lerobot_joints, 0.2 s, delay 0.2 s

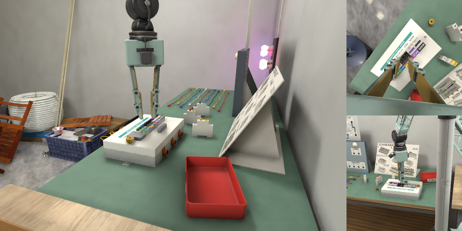R joints -45 46 99 1 34 102, 596 576 973, 0 1 -100, 84 54 1, 31. Torso joints 223. Base. Camera 937 -92 1202, -32 89 -31, 94 34 0
{"j1.pos": -45.4, "j2.pos": 45.8, "j3.pos": 99.2, "j4.pos": 0.6, "j5.pos": 34.3, "j6.pos": 102.3, "grip.pos": 17, "t1.pos": 222.7, "forward.pos": 0.0, "left.pos": 0.0, "turn_left.pos": 0.0}

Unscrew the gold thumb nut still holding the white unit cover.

{"j1.pos": -41.9, "j2.pos": 43.7, "j3.pos": 105.0, "j4.pos": 0.2, "j5.pos": 31.1, "j6.pos": 127.2, "grip.pos": 17, "t1.pos": 222.7, "forward.pos": 0.0, "left.pos": -0.1, "turn_left.pos": 0.0}
